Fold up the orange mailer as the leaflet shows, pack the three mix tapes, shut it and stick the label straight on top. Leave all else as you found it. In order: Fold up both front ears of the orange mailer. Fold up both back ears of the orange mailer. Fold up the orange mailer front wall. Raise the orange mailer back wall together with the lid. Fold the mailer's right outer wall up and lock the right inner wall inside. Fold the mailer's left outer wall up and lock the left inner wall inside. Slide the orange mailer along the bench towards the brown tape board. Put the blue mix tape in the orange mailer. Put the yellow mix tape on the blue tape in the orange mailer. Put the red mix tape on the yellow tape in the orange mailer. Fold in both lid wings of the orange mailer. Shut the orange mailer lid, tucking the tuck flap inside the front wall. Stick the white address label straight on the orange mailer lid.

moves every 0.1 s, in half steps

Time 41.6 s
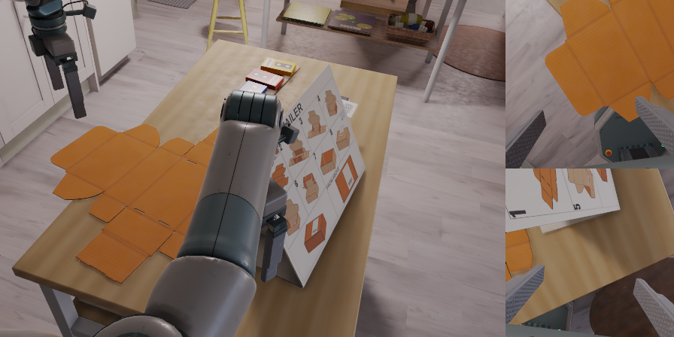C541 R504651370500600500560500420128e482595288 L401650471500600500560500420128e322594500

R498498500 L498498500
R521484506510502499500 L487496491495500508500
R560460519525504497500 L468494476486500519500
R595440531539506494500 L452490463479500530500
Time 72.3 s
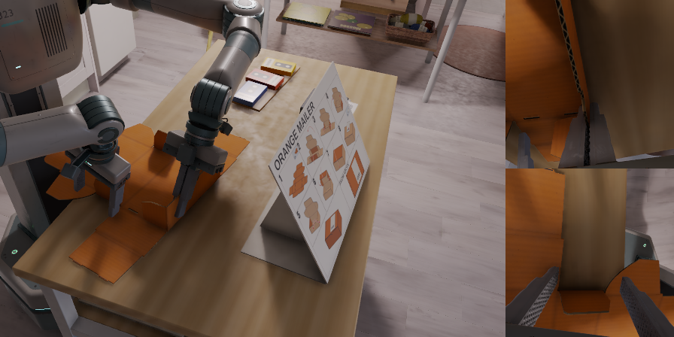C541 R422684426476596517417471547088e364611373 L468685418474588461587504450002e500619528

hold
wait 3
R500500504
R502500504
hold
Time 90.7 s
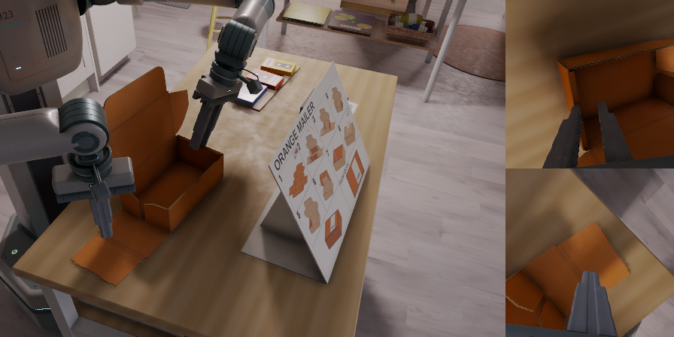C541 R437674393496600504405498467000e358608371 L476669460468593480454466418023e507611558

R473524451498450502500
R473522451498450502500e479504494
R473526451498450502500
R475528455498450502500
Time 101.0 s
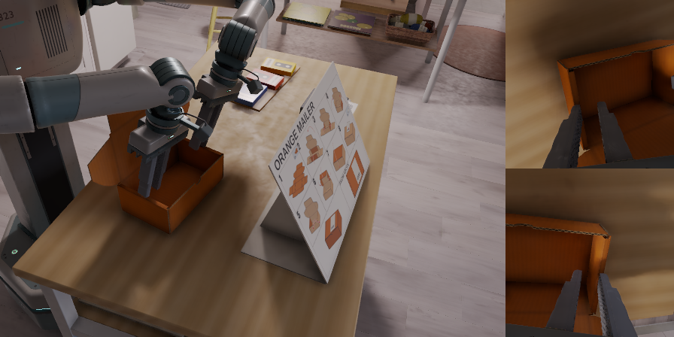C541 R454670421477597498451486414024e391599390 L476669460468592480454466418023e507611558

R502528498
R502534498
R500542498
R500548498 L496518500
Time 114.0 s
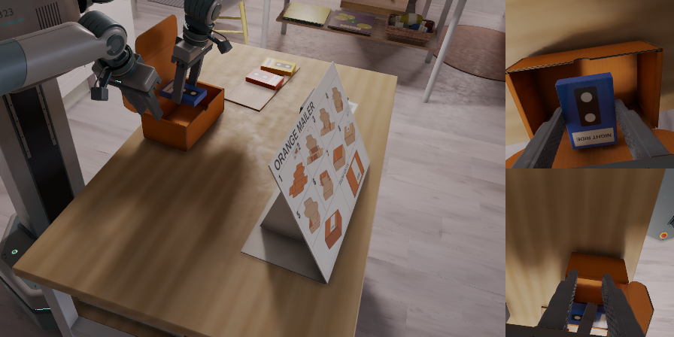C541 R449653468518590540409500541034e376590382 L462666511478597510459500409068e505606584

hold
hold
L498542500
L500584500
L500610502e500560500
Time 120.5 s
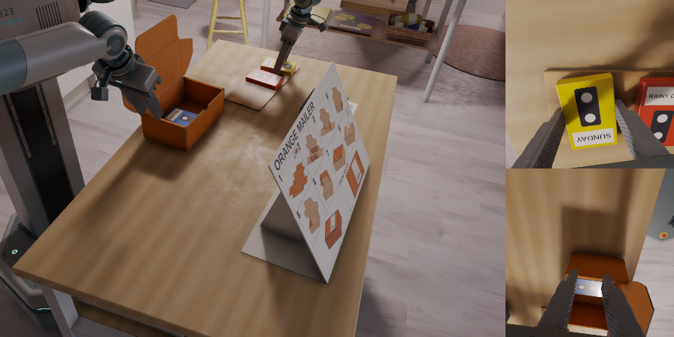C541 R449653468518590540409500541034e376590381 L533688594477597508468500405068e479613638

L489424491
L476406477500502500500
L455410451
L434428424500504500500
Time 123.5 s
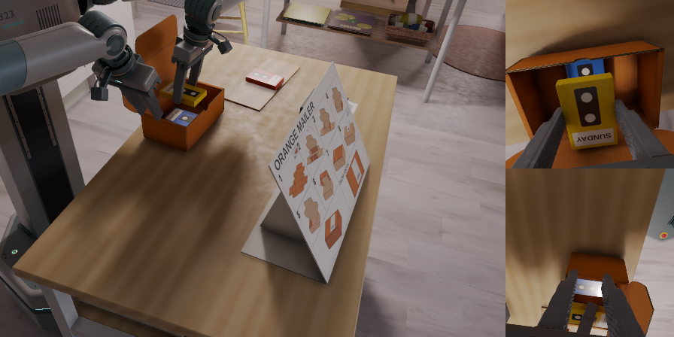C541 R449653468518590540409500541034e376590382 L462667512478597510459500409068e505607585

L500566502500498500500
L500586504
L500584502
L498568502
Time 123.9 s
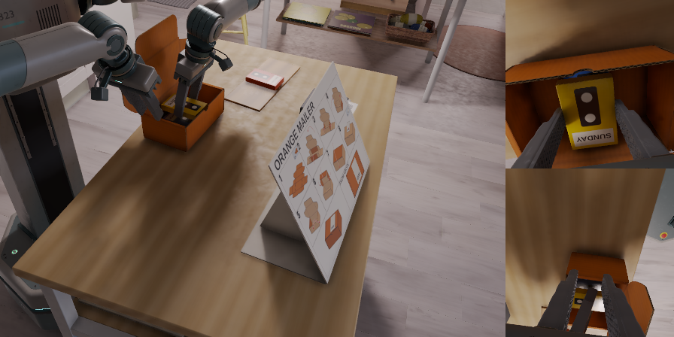C541 R449653468518590540409500541034e376590382 L463678512477597510460500409068e505613585

L496552502
L496530500
L498514500
hold
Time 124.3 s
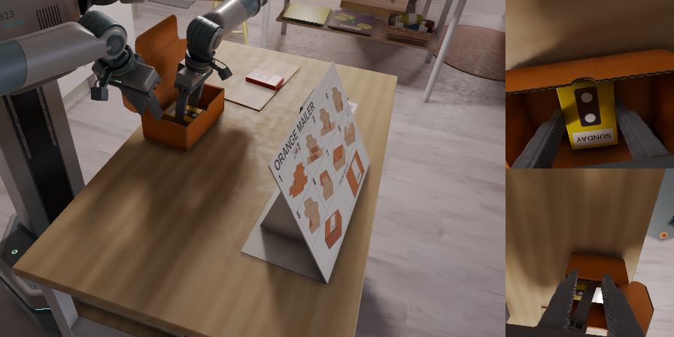C541 R449653468518590540409500541034e376590382 L463685512478597510460500408068e505617585

hold
hold
L498498500500500500512
hold
hold
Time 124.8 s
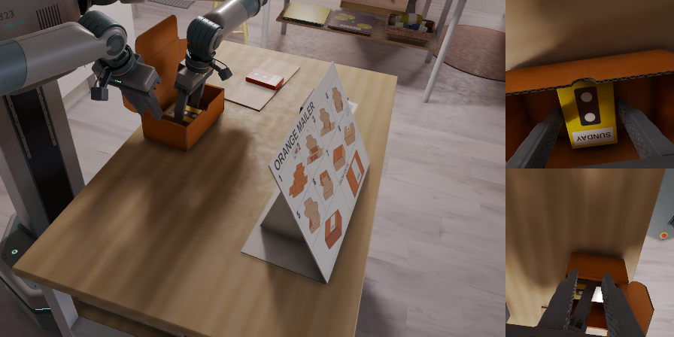C541 R449653468518590540409500541034e376590382 L463685512478597510460500408080e505617585

hold
L498490500
L498456500e502470498
L500416504
L516394520
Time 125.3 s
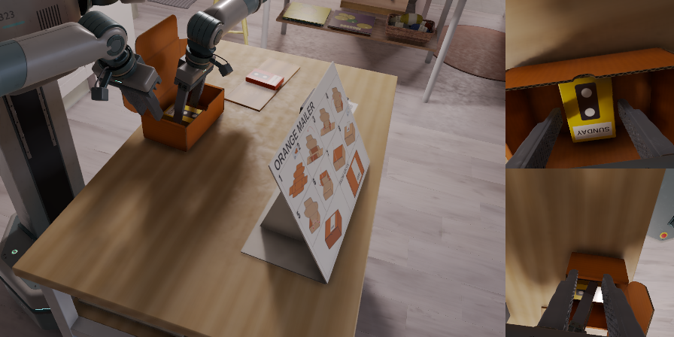C541 R449653468518590540409500541034e376590382 L463682512477597510460500408080e505614586

L536396538
L561426563500502500500
L580458581
L590482592500504500500e466498605
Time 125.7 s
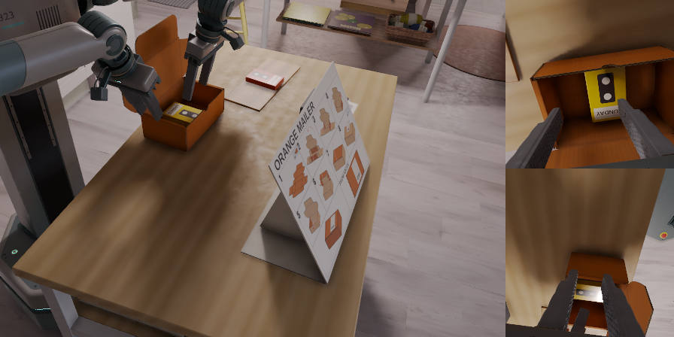C541 R449653468518590540409500541034e376590382 L471667520478597509459499409080e502608597

L596494597e465502603
L598498597500504498500
L598498597502504498500
L596502599502504498500
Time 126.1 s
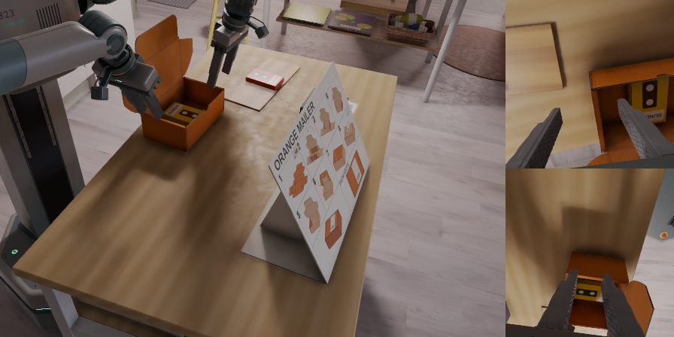C541 R449653468518590540409500541034e376590382 L487666535478597510458499409080e496609613

L596502599502504498500
L596504601
L593508603500504498500
L591512603500504498500
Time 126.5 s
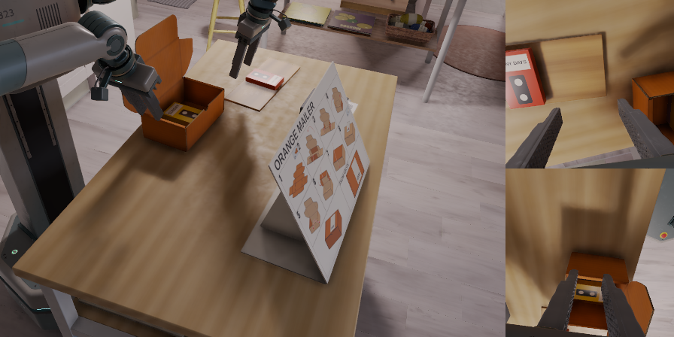C541 R449653468518590540409500541034e376590382 L502667551478597510456499410080e490610625

L589514602
L582520594502504498500
L571526582
L557530565
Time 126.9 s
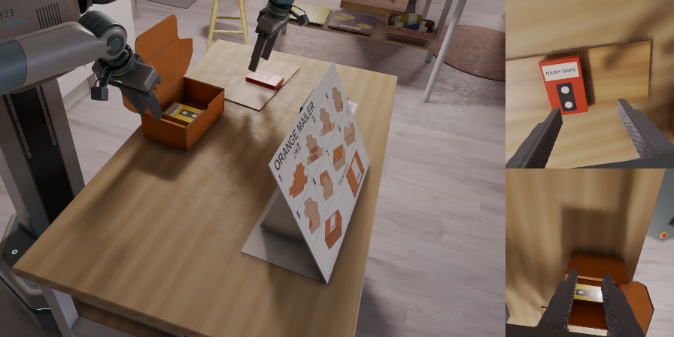C541 R449653468518590540409500541034e376590381 L515670567477597510454499411080e485612631

L543532549
L527524531500502498500
hold
hold
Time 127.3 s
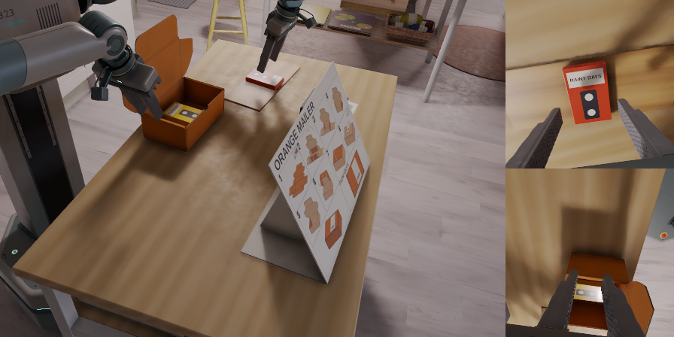C541 R449653468518590540409500541034e376590381 L521675573478597511453499412080e484612633

hold
hold
L494524497
L492548495500500498500
L492562495
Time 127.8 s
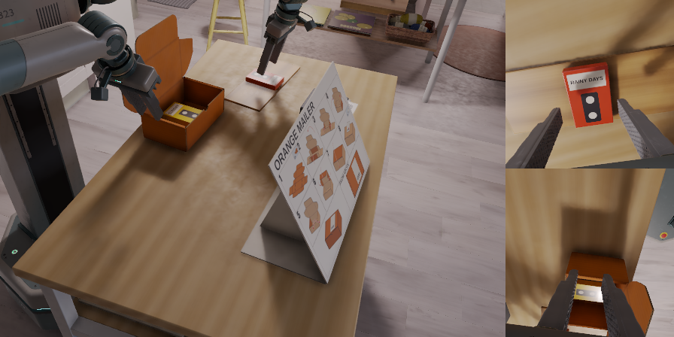C541 R449653468518590540409500541034e376590381 L521678573478597511453500412080e484613633

L494560497
L496550498
L496540500
L496524500
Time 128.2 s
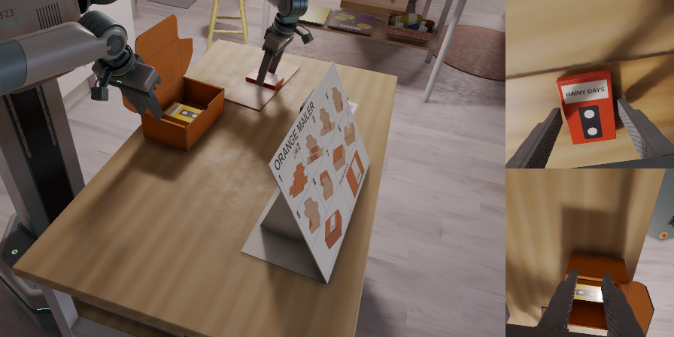C541 R449653468518590540409500541034e376590381 L521687573479597511453500412080e484615633

hold
hold
hold
hold
hold
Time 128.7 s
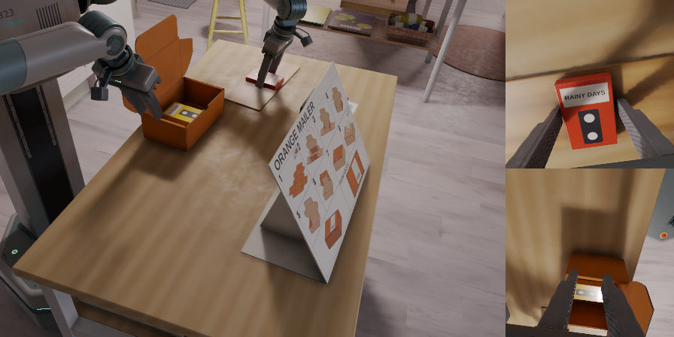C541 R449653468518590540409500541034e376590381 L521689573479597511453500412080e484615633

L498498500500500500470
hold
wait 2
L498488500
L498468500
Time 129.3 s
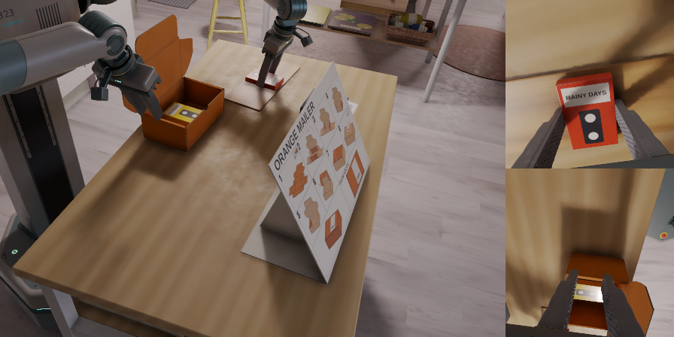C541 R449653468518590540409500541034e376590382 L521689573479597511453500412068e484615633

L492440495
Re502502502 L485414486e505480492
L467404466500498500500
L446410442
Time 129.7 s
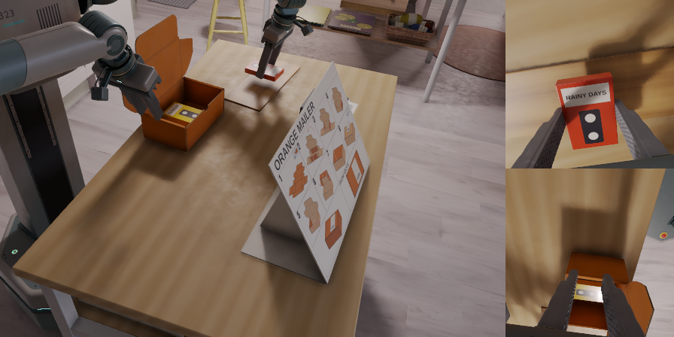C541 R449653468518590540409500541034e376590382 L519678571479597511453500412068e484613633

L426426419502496500500
L412446406
L404460399500496502500
L399472396
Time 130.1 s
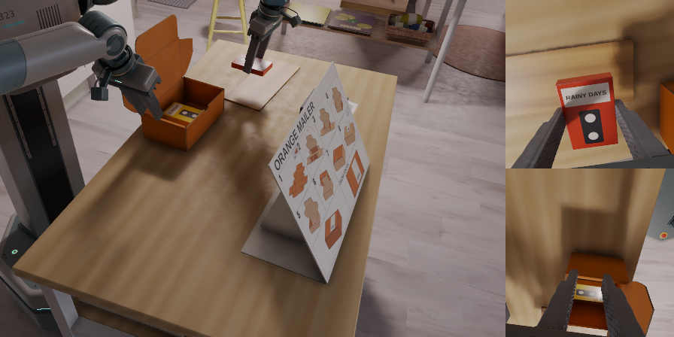C541 R449653468518590540409500541034e376590382 L507668557480597512455501411068e488611627

Re502502500 L397480396498496502500e539488436
L395486396500496502500e542488426
L393490398500496502500e543488416
L393494398500496502500e544492410
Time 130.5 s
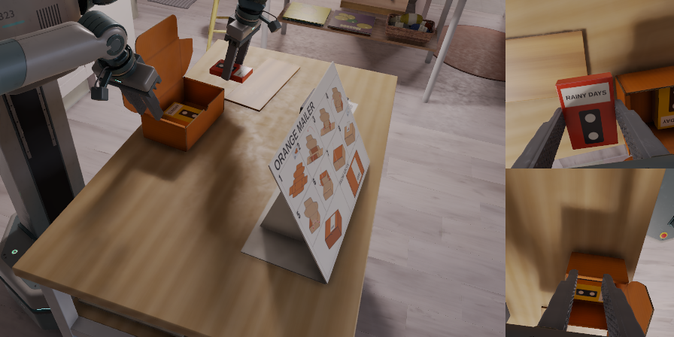C541 R449653468518590540409500541034e376590382 L492665540479597511457501410068e494609617

L391498397e543490400
L391500397498496502500
L396502402
L403502409
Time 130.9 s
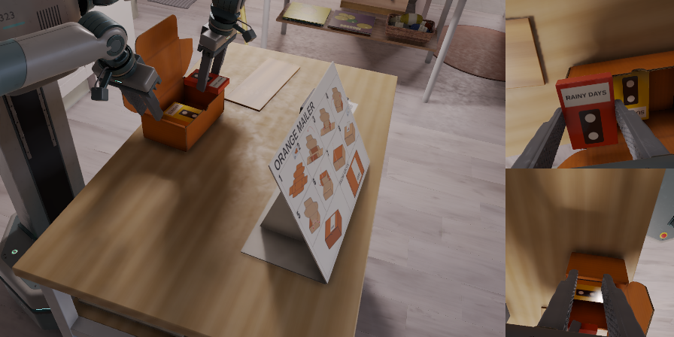C541 R449653468518590540409500541034e376590382 L475665524479597511458501409068e501607601

L414504422
L429506436
L449506454
L469504472
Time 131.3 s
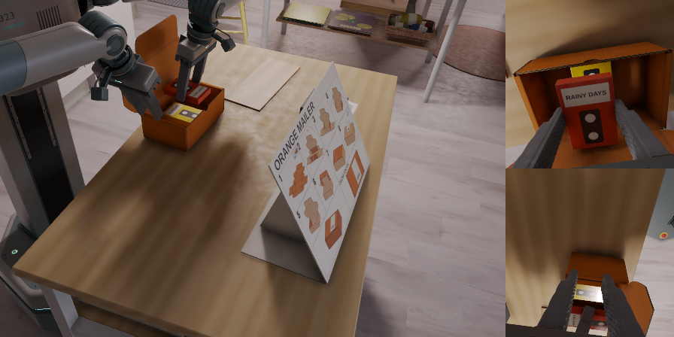C541 R449653468518590540409500541034e376590382 L464667513479597510458501409068e505607586

hold
hold
L496498500
hold
hold
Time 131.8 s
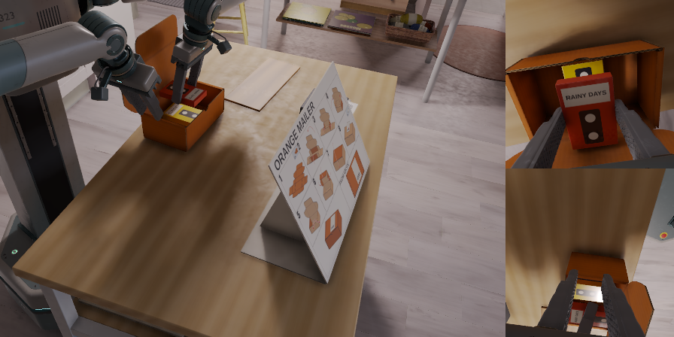C541 R449653468518590540409500541034e376590382 L462667512478597510459500409068e505608584

L498524500e502508498
L500550502e500522498
L500564502e502530500
L500564502
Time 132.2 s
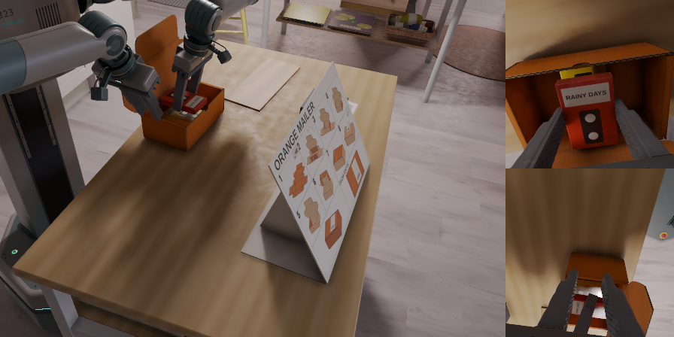C541 R449653468518590540409500541034e376589382 L462674512478597510458500409068e505610585

L498550502
L498538502
L498522500
hold
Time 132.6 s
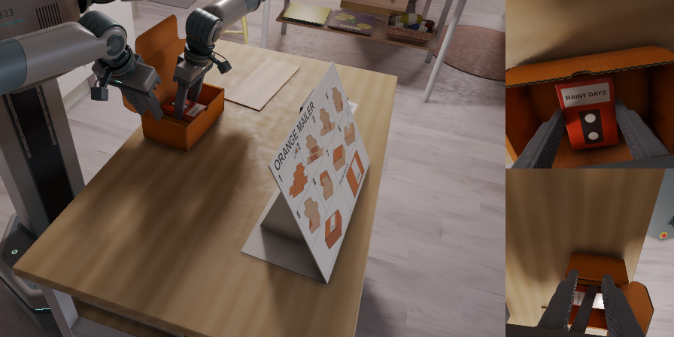C541 R449653468518590540409500541034e376589382 L462680512478597510458500409068e505614585

L498502500
hold
hold
R497468510494500501500 L496498500500502500512
R494438521487500505500 L496490500
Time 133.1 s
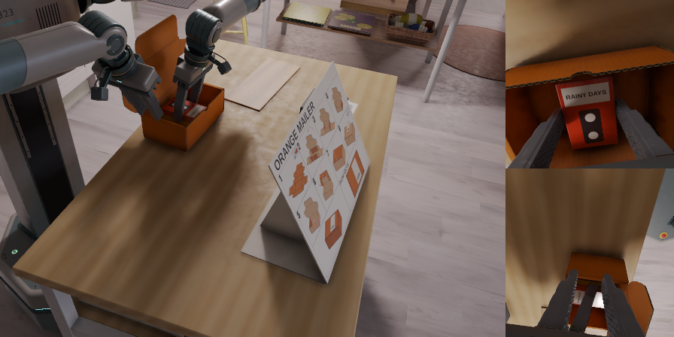C541 R449652468518590540409500541034e377589382 L462681512478597510458500409080e505614585

R489422541477500510500 L498450500
R482428556468500515500 L500408504500498500500
R469446565464500518500 L501392512500484502500
R455460565462500518500 L504404523500468504500e491452549
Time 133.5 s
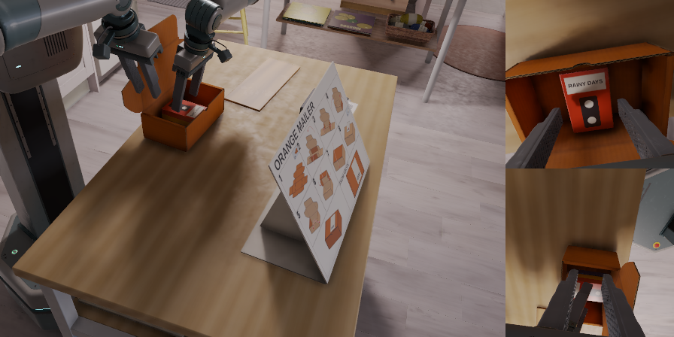C541 R447641476512596526409500541034e385573393 L463670512478597509460500409080e505609586

R441476560462500518500 L510428537499454506500
R434488549464500516500 L515444548497450508500
R438498537470500513500e532440578 L518456556497448508500
R447502526477500510500e522456561 L522462561497448508500
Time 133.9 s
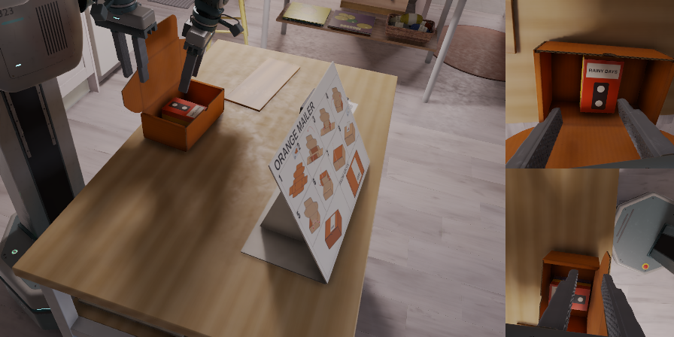C541 R438639484503600506409500541034e393560408 L465660519473596502484497401080e501605600

R464500516485500506500e514474540 L521464563497446508500
Re508488521 L523464563497446508460
L523464563499446508460
L525466563499448508460
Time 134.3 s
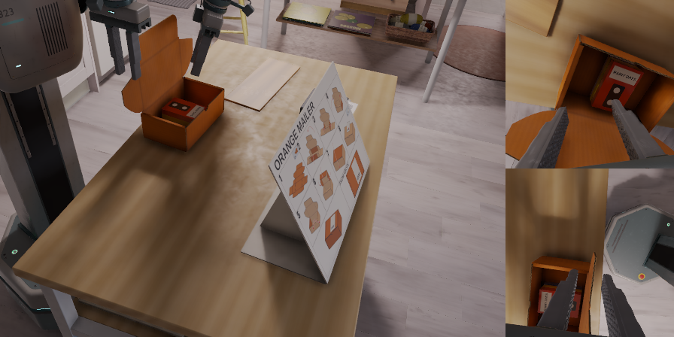C541 R434639486500600500409500541034e394556413 L469655529470595491514496401047e494605618

L525466563499448508487
L525466563497448508500
R496500500 L525464563497448506500
L525464565497448506500
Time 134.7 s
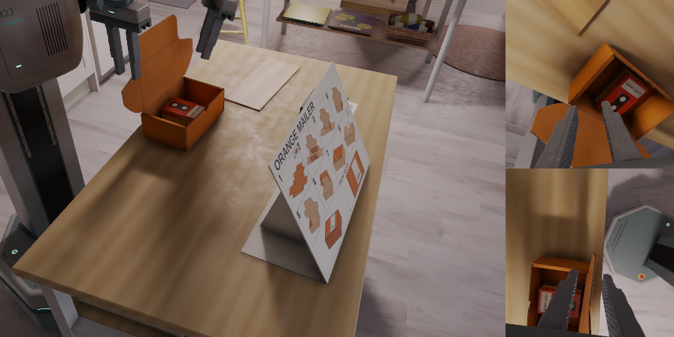C541 R434639486500600500409500541034e394556413 L474650539470593481542495409034e483607633

L523464565499448508500
L519466564499448508500
L509468565499448508500
L495472566497448508500
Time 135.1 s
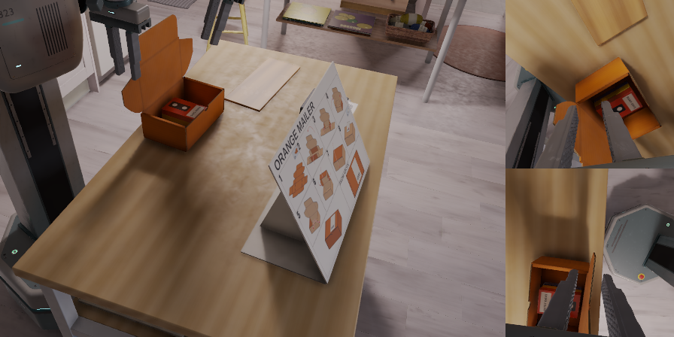C541 R434639486500600500409500541034e394556413 L477644549473592472566497425034e472608645

L473478559497446506500
L455486547497448506500e416524565
L442492534499452506500e424524552
L441498522499458508500e435526543
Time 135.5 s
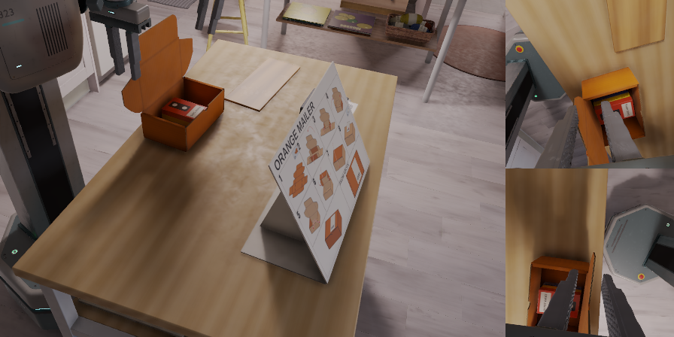C541 R434639486500600500409500541034e394556413 L472642558479591463585498447034e458612656

L457500511499470506500
hold
hold
R498498500
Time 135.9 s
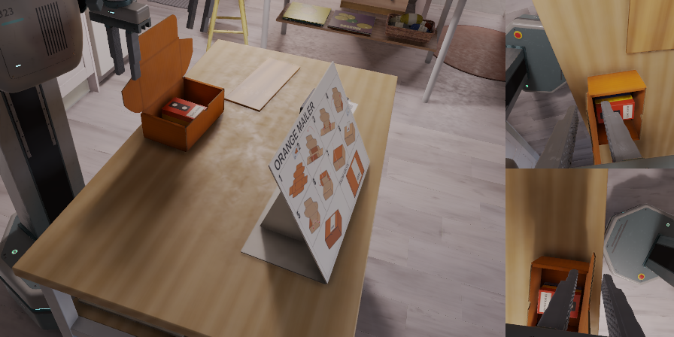C541 R434639486500600500409500541034e394556413 L467642559482590460591500459034e453614659

hold
hold
R496522502 L493518491
R496546502 L488540483
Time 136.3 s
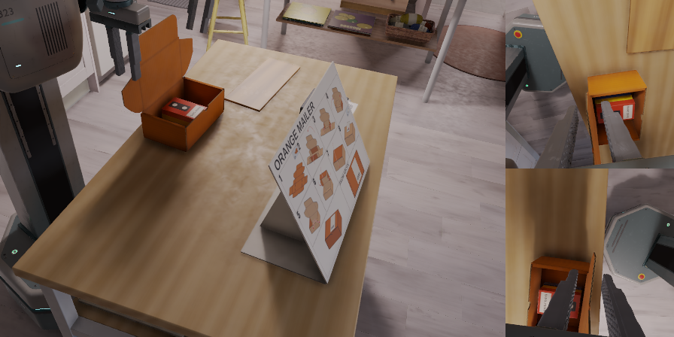C541 R434640487500600500409500541034e394556413 L467643559482590460591500459034e453614660

R496568502 L485560476
R498570502 L485562474
R498552502 L486546480498500498500
hold
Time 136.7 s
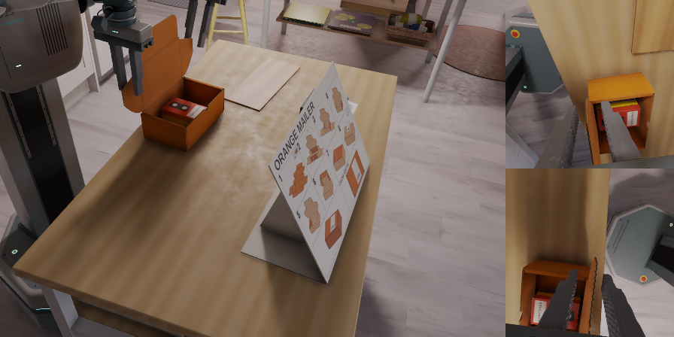C541 R434651487500600500409500541034e398562412 L465653555482590460591500459034e453614660

hold
R496502500500500500466 L496500500500500500466
hold
hold
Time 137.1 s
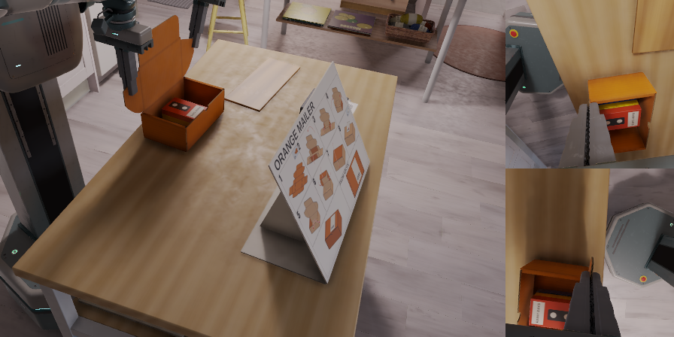C541 R434651487500600500409500541002e398562412 L464653555482590460591500459002e452614660

hold
R498500498500498498500 L498498498500502498500
R502500496500486498500 L505498494500514498500
R507500495500472498500 L511498491500528498500
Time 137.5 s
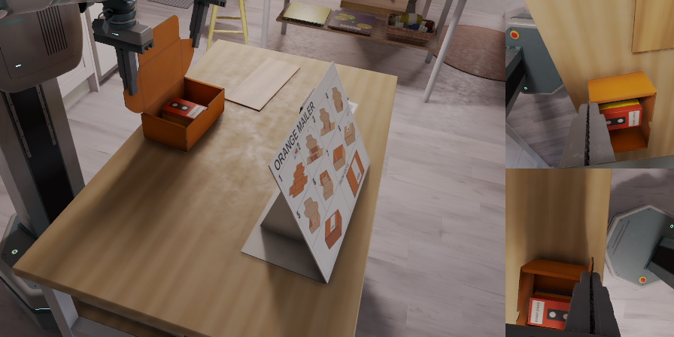C541 R434651487500600500407500538002e398563412 L465653555480590461589500455002e453613659

R513500493500460500500 L518500486500540500500
R515500494500454500500e510518499 L520500484500546500500
R517500496500452500500 L520500482500548500500
R514500498500452498500 L516498482500548498500
